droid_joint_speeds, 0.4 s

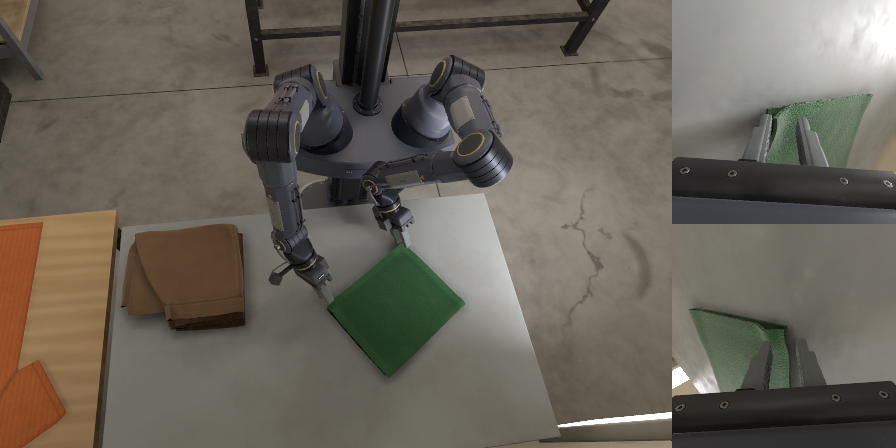R joints 0 54 -19 113 -57 -27 -80, 500 -178 839, 47 35 -81, -65 -48 -59, 26. L joints -16 74 23 122 -106 75 78, 358 58 839, 46 34 -82, 66 49 57, 26. Torso joints 590. Base. Camera 856 -237 1998, -44 9 -89, 11 99 4

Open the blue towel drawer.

[0.15, -0.27, 0.36, -0.02, -0.66, 0.68, 0.60, 0.77, 0.17, -0.27, 0.17, 0.09, 0.19, -0.21, -0.27, 0.76, 0.000, 0.000, 0.000, 0.000]
